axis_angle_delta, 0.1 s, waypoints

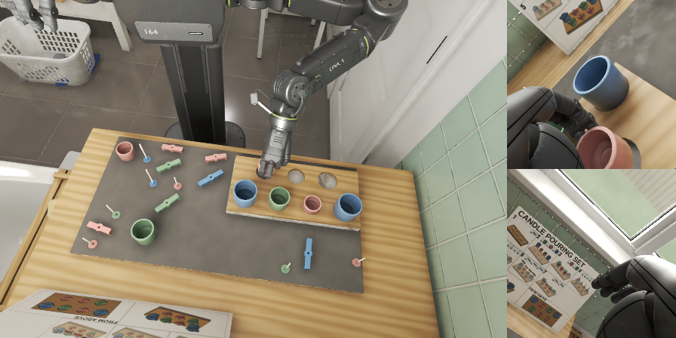R 492 -25 508, 10 -6 -99, 97 -23 11, 81, tips 13 -10 103, 18 89 104, 3 90 105, -11 90 102, -24 88 86. L 458 243 74, 0 0 -100, -97 26 0, 36, tips 13 -15 104, 20 -64 105, 4 -63 105, -8 -36 47, -18 -35 43. Base. Camera 822 157 713, -48 7 -87, 3 100 6

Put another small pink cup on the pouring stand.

right position: 0.0 0.0 0.0; rotation: 0.02 -0.18 0.98 0.3
left position: 0.1 -0.3 -1.8; rotation: -0.01 0.79 -0.61 0.3; gripper: 2.2; thumb: 0.3 -3.2 -1.1; index: -0.2 1.9 -0.5; middle: 0.0 1.6 -0.6; ring: 0.0 0.0 0.0; little: 0.0 0.0 -0.1
base: 0.0 0.0 0.0
